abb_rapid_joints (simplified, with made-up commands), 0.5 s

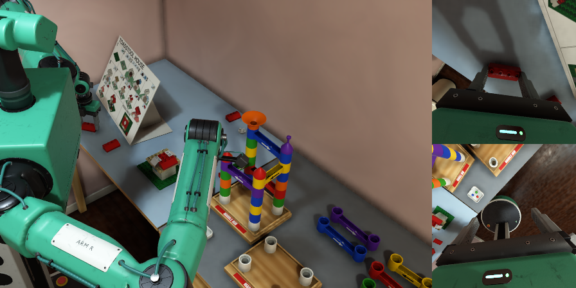R joints 96 39 -83 117 99 -98 79, 484 -129 368, 0 0 -100, 0 -100 0, 110. L joints 67 123 -132 112 75 -29 63, 49 634 21, 0 0 -100, 94 -34 0, 62. Torso joints 669. Base. Camera 436 -921 1234, 7 75 -65, 100 -8 2
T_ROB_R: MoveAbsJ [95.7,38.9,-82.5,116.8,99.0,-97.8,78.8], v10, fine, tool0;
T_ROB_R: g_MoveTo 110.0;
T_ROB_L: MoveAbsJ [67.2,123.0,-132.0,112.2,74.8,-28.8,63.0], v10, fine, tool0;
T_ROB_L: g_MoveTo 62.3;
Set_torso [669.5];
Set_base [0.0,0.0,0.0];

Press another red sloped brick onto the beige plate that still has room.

T_ROB_R: MoveAbsJ [95.7,38.8,-82.6,116.7,99.1,-97.9,78.8], v10, fine, tool0;
T_ROB_L: MoveAbsJ [60.4,126.8,-119.9,122.8,73.2,-35.6,55.9], v150, fine, tool0;
T_ROB_L: g_MoveTo 52.3;
